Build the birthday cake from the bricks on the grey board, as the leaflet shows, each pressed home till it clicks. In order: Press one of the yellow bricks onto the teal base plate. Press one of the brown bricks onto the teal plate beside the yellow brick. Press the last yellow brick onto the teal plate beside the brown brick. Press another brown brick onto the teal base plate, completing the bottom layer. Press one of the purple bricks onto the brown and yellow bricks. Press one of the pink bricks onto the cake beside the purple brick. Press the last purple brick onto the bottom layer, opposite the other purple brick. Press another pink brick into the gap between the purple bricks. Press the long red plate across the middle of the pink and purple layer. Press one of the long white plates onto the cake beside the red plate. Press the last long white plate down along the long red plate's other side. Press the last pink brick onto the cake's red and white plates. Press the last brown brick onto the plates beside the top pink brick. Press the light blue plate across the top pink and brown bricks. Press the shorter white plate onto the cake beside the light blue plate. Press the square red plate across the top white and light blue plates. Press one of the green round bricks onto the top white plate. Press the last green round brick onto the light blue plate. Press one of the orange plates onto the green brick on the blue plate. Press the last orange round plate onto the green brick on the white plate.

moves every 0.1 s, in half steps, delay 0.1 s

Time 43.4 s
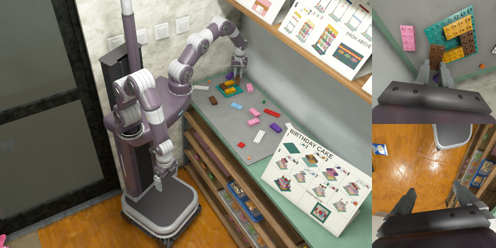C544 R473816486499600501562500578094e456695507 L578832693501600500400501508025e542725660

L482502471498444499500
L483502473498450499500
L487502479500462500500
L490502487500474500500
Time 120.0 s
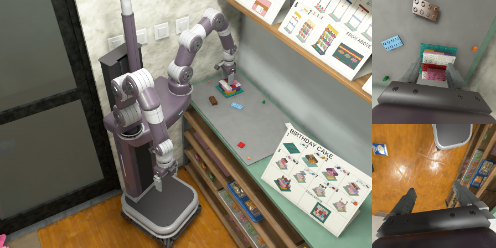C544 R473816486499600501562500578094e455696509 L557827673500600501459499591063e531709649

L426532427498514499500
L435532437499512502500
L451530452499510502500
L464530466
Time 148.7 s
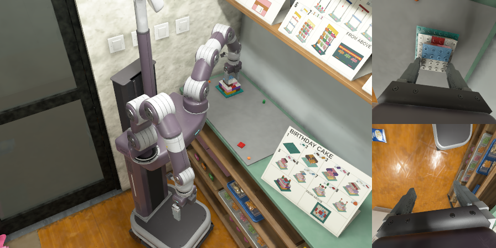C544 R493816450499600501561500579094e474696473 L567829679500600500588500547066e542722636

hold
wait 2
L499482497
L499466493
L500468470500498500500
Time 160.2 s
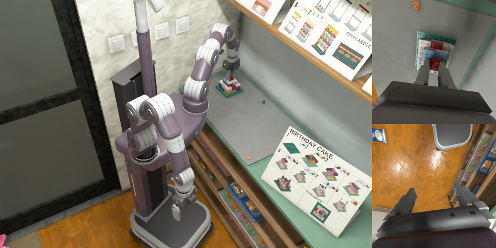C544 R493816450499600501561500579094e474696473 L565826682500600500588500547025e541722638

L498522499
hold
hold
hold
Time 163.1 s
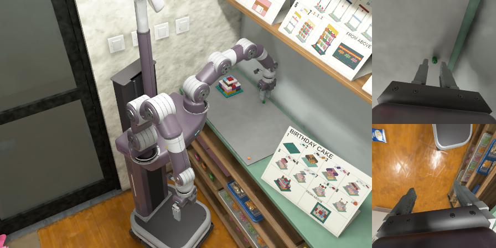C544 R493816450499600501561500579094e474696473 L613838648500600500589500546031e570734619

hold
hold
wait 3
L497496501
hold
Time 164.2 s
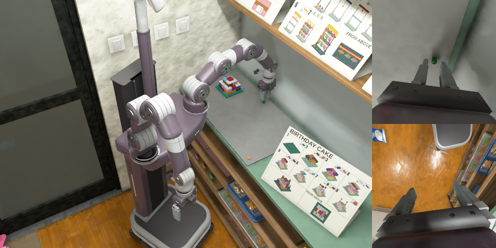C544 R493816450499600501561500579094e474696473 L613839648500600500589500546031e570734619

L498518499
L498518499
L498514499
L500508500
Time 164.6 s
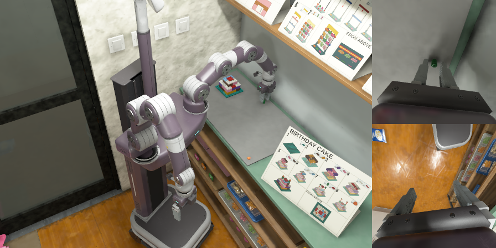C544 R493816450499600501561500579094e474696473 L613843648500600500589500546031e571737620

hold
L498500499
L496500498500500500476
hold
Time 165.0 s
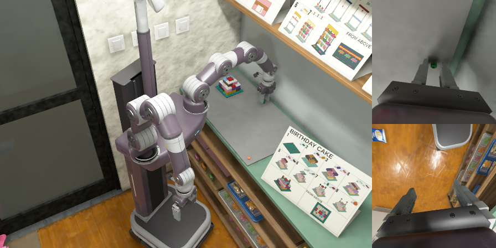C544 R493816450499600501561500579094e474696473 L613844648500600500589500546028e571739620

hold
hold
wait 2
L498480499
L495462502
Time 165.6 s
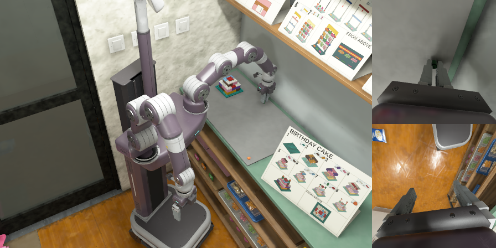C544 R493816450499600501561500579094e474696473 L613844648500600500589500546015e571739620

L479456515
L460460529
L442462545
L427464556
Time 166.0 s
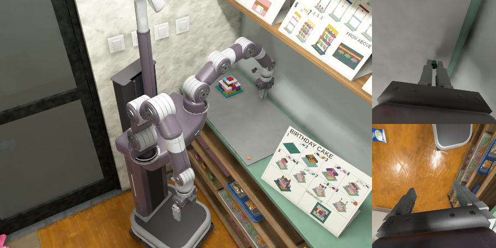C544 R493816450499600501561500579094e474696473 L609836651501600500589500546015e567732621

L421464560501498503500
L417462563
L418462561
L421462560500498500500
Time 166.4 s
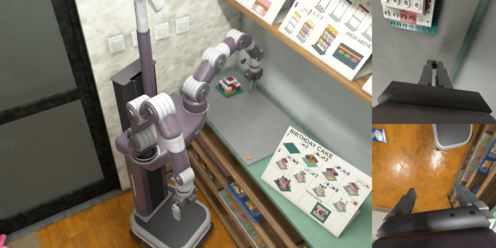C544 R493816450499600501561500579094e474696473 L593829664500600500588500547015e557724627

L425464555
L433468550
L451478538501498503500
L468488525
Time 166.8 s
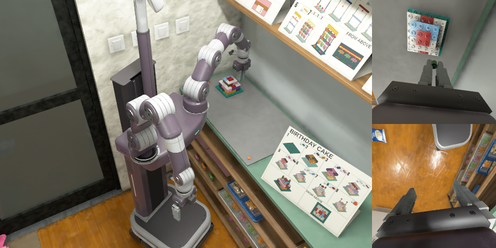C544 R493816450499600501561500579094e474696473 L578822676501600500588499547015e547719632

L482496512
L492502503
hold
hold
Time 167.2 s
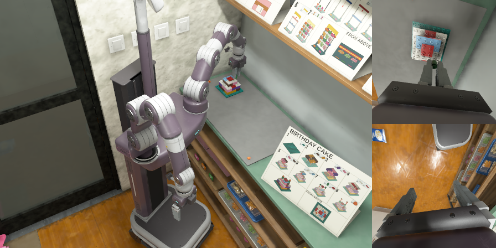C544 R493816450499600501561500579094e474696473 L573821680500600500588500548015e544719634

hold
hold
L501504498
L500510500
L500512500
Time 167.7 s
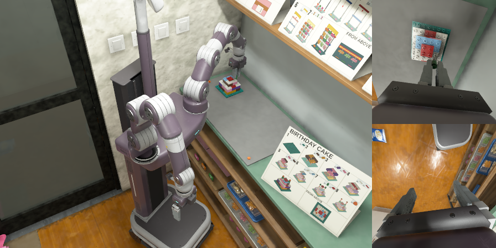C544 R493816450499600501561500579094e474696473 L573822680500600500588500548015e544720634

L500512500
L500508500
L498506499
hold
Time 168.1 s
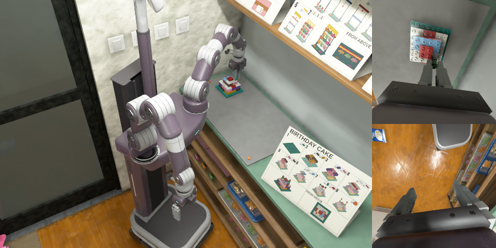C544 R493816450499600501561500579094e474696473 L574824680500600500588500548015e545722635

hold
hold
L499500497
L497500497
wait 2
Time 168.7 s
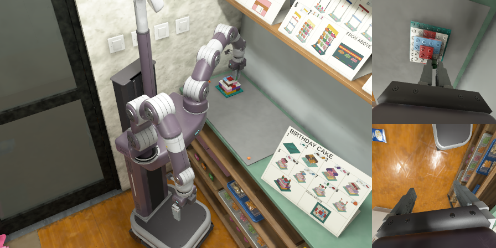C544 R493816450499600501561500579094e474696473 L574825680500600500588500548015e545722635

L497506497
L497510497
L497512497
L497512497
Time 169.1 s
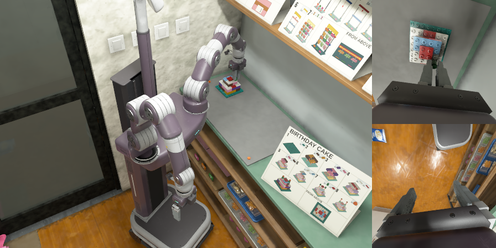C544 R493816450499600501561500579094e474696473 L574825680500600500588500548015e545722635

L497514497
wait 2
L499506497
L499498497500500500510
L499496497500500500509
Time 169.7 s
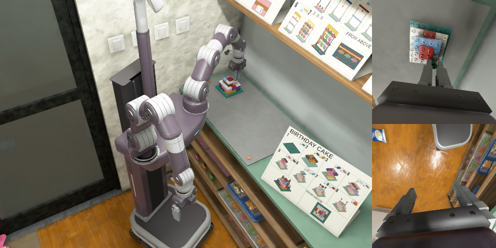C544 R493816450499600501561500579094e474696473 L574825680500600500588500548015e545722635

hold
hold
hold
L498498499
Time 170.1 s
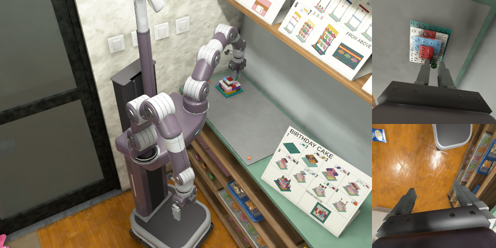C544 R493816450499600501561500579094e474696473 L574825680500600500588500548024e545722635

hold
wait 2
L498480499
L500466494
L512468472
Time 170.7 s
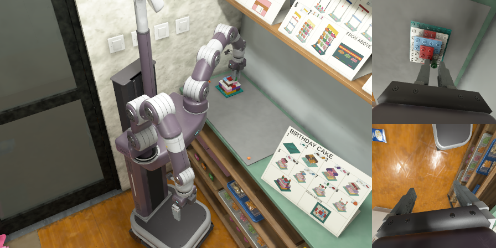C544 R493816450499600501561500579094e474696473 L574824680500600501588500548024e545721635

L524478447500500500508
L540494419
L552510398498502499500
L555516391
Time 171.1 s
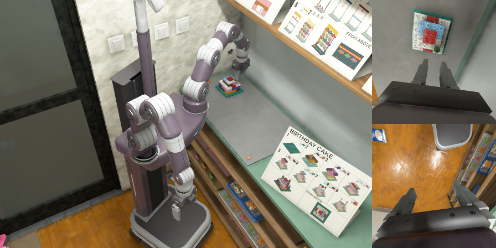C544 R493816450499600500561500579094e474696473 L580820667500600501588499548032e549714625

L555516391
L553516390
L554516388
L556516387
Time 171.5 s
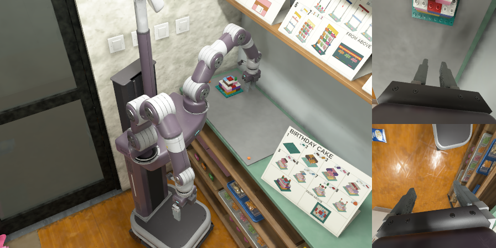C544 R493816450499600500561500579094e474696473 L591823646500600501588500547032e555713617

L555514389498502499500
L554516388
L555516389
L555516391
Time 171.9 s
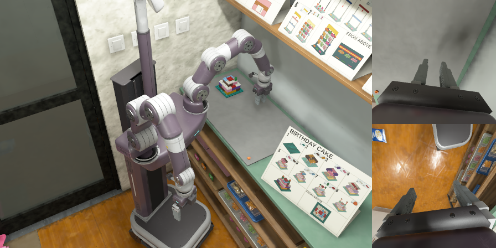C544 R493816450499600501561500579094e474696473 L602827622499600501588500547032e564714604

L555516389
L555514389
L555514391
L555516391498502499500
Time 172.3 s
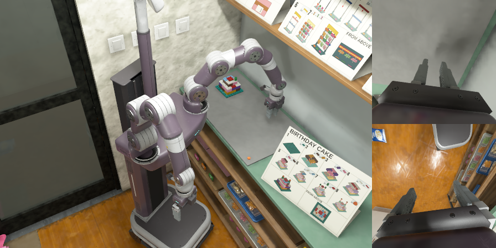C544 R493816450499600501561500579094e474696473 L615831598499600501588500547032e572718590

L554516392
L549516399
L545516408
L533516432
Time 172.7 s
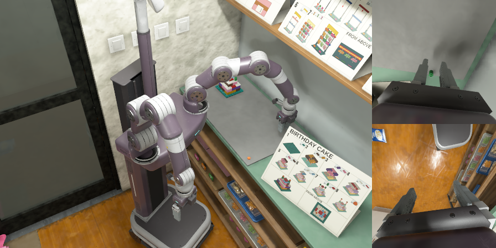C544 R493816450499600501561500579094e474696473 L627835573499600501589500546032e580728574

L522514453
L512510477
L503506493
hold
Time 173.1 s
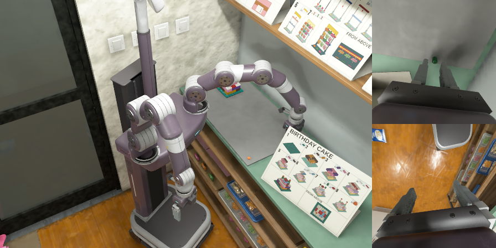C544 R493816450499600501561500579094e474696473 L631838565499600501589501546032e581733570

L497500501
hold
hold
L499506502
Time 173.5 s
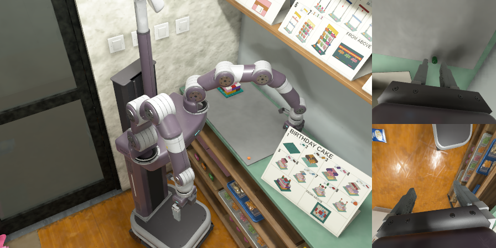C544 R493816450499600501561500579094e474696473 L631839565499600500589500546032e581733570

L500514504
L498518504
L497518501
L498514499
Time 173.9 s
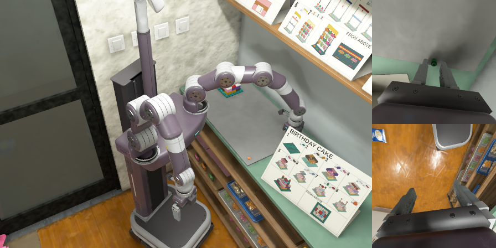C544 R493816450499600501561500579094e474696473 L632842565499600500589500546032e582735570

L498508499
L498502499
L497500501
L497498501499500497475
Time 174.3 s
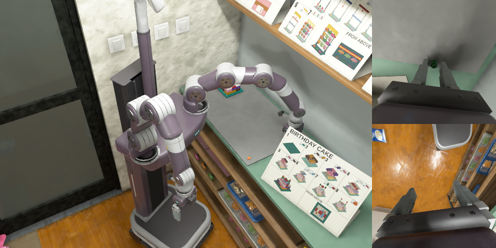C544 R493816450499600501561500579094e474696473 L632844565499600500589500546032e583737570

L498498499
L498498499500500500500
hold
hold
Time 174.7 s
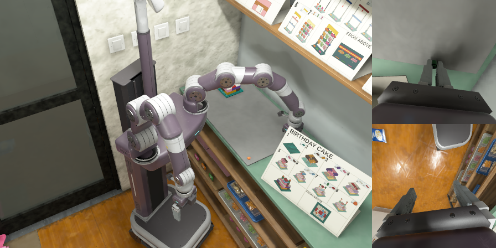C544 R493816450499600501561500579094e474696473 L632844565500600500589500546014e583737570

hold
L497480501
L496464505500498500500
L484462523500484500500
L466470549500468500500
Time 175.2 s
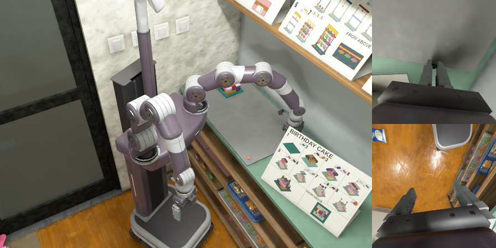C544 R493816450499600501561500579094e474696473 L631841566500600500589500546015e582734571

L451476575500452500500
L439478594499438502500
L433478602499432502500
L432480604500430500500
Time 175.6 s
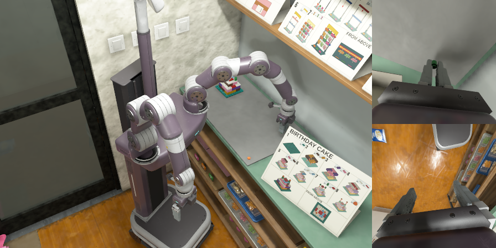C544 R493816450499600501561500579094e474696473 L620835583500600499563500578014e575722583

L432480604502430501500
L432480604501430503500
L432480604501430503500
L432480604501432503500
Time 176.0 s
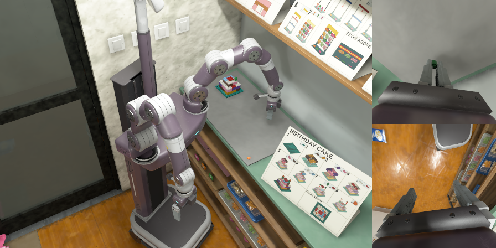C544 R493816450499600501561500579094e474696473 L608831603501600499522500598014e569716593

L432480606502430501500
L432480606502430501500
L430480605501430503500
L432478604502432501500
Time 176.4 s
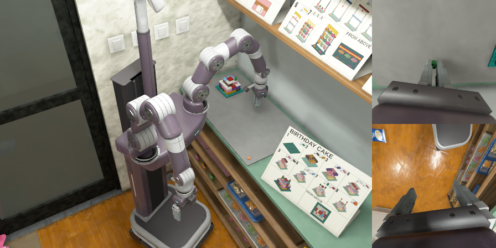C544 R493816450499600501561500579094e474696473 L594827625501600499471501596014e560712606

L435480603502432501500
L433480602502430501500
L432480604502430501500
L432478604501432503500
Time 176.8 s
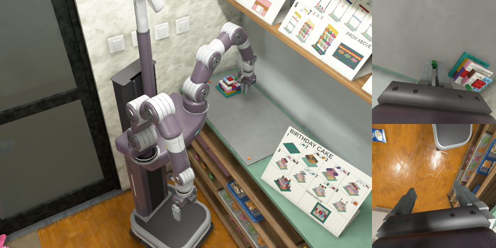C544 R493816450499600501561500579094e474696473 L581823647501600500427501569014e550710618

L432478604501430503500
L433482602502432501500
L438490595502436501500
L445496585502442501500
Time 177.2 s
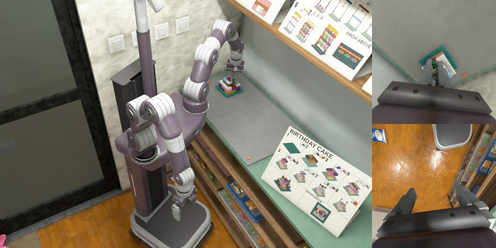C544 R493816450499600501561500579094e474696473 L567819669500600499403500524014e540712628

L458502563502456501500
L471506542502472501500
L485506520502486501500
L495504507
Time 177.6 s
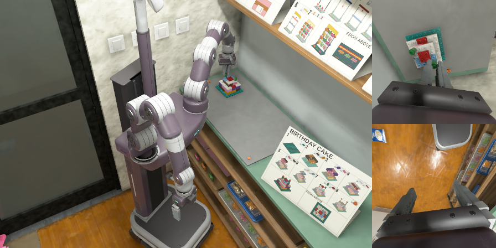C544 R493816450499600501561500579094e474696473 L558820684500600499400500491015e535717636

hold
hold
hold
L500506500
L500512500
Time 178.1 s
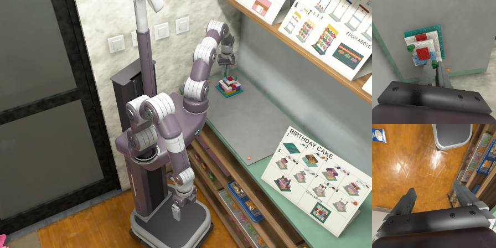C544 R493816450499600501561500579094e474696473 L557821685500600500401500489015e535718637

L498512499
L499510497
L499508497
L499506497
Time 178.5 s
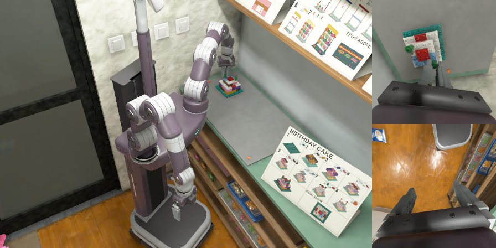C544 R493816450499600501561500579094e474696473 L557824685500600500401500489015e536719638

hold
L498500499
hold
hold
L498506499
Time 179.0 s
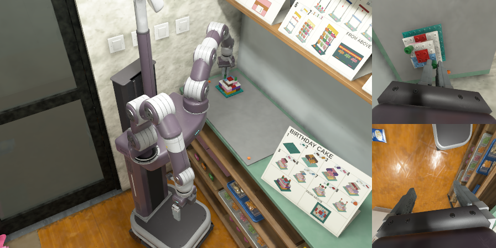C544 R493816450499600501561500579094e474696473 L557825685500600500401500489015e536720638

L498512499
L498512499
L498514499
hold
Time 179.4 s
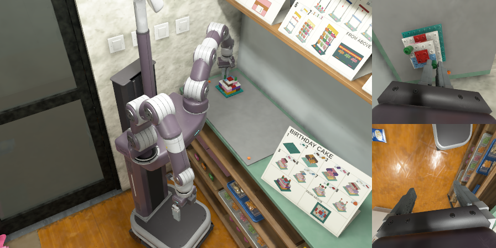C544 R493816450499600501561500579094e474696473 L557825685500600500401500489015e536721638

hold
hold
L499506497
L501500498500500500510
L501498498498500499509
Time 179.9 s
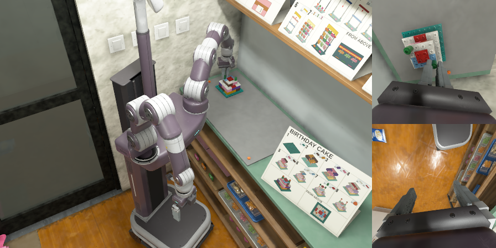C544 R493816450499600501561500579094e474696473 L557826685500600500401500489025e536721638

hold
hold
hold
hold
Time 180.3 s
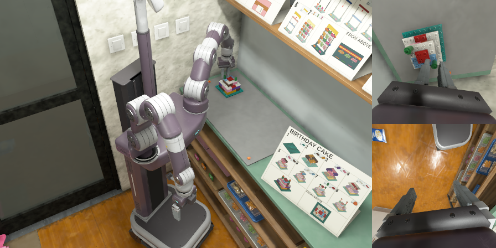C544 R493816450499600501561500579094e474696473 L557825685500600500401500489024e536721638

L498498499
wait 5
L501498498
hold
hold
L499498497
hold
L499496497
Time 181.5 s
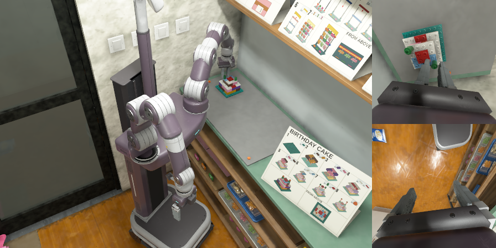C544 R493816450499600501561500579094e474696473 L558825685500600500401500489024e536721638

L499482497
L496466500500498500500
L482466512500492500500
L463478526500484500492
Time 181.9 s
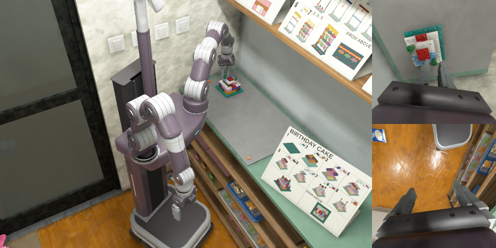C544 R493816450499600501561500579094e474696473 L557821685500600500401500488024e535718637

L445506542500476500500
L432530554500470500500
L424552557500468500500
L427562556502468501500
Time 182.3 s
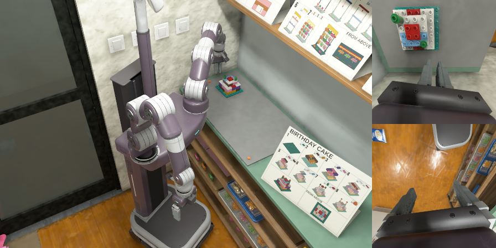C544 R493816450499600501561500579094e474696473 L545824695501600499405500469016e529722642

L444566541502476501500
L466560525502484501500
L485540511
L495518502
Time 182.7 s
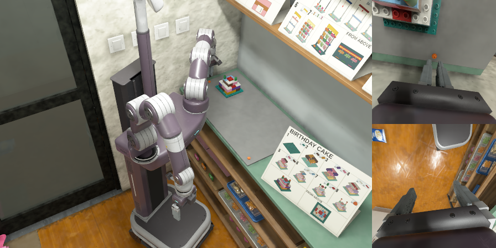C544 R493816450499600501561500579094e474696473 L534837703500600499411500454016e523735650

hold
hold
hold
hold
L502514496
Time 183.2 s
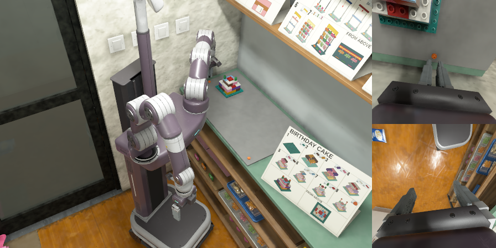C544 R493816450499600501561500579094e474696473 L534839703500600500411500454016e523737650

L503526497
L503530499
L501526498
L499516497
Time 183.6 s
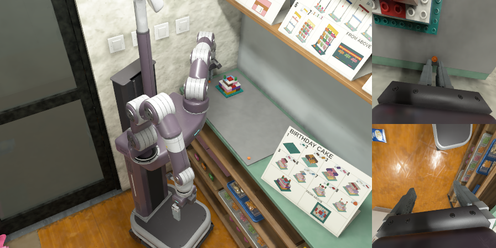C544 R493816450499600501561500579094e474696473 L535844703500600499411500455016e524742652

L499506497
hold
hold
L501498498500500500495
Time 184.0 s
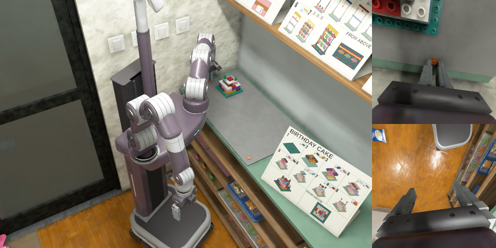C544 R493816450499600501561500579094e474696473 L535846703500600500411500455016e524742652

hold
hold
L498500499
L498502499
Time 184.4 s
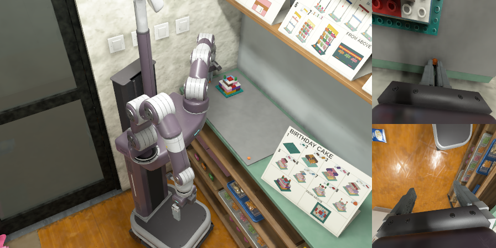C544 R493816450499600501561500579094e474696473 L535846703500600500411500455011e524743652

hold
hold
L501500498502500501490
hold
hold
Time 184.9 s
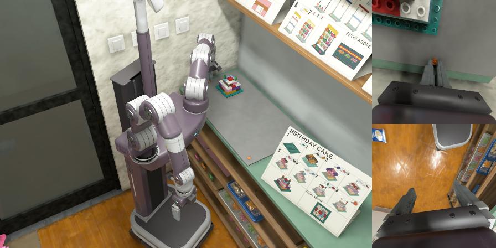C544 R493816450499600501561500579094e474696473 L535846703500600500411500455009e524743652

hold
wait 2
L499482497
L502462496
L515438485
